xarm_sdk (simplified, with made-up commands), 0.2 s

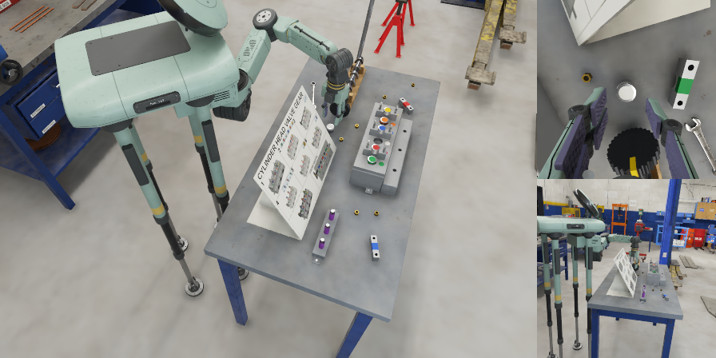R 585 -93 83, 0 0 -100, -50 87 0, 46. Base. Camera -32 -994 1107, 22 56 -80, 92 -39 -3
arm.set_servo_cartesian([584.6, -93.5, 83.2, -179.8, 0.2, -150.1])
arm.set_gripper_position(327)
base.move(0.0, 0.0, 0.0)

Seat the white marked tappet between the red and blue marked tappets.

arm.set_servo_cartesian([585.6, -93.7, 68.2, -179.8, 0.2, -150.0])
base.move(-0.1, -0.1, 0.0)
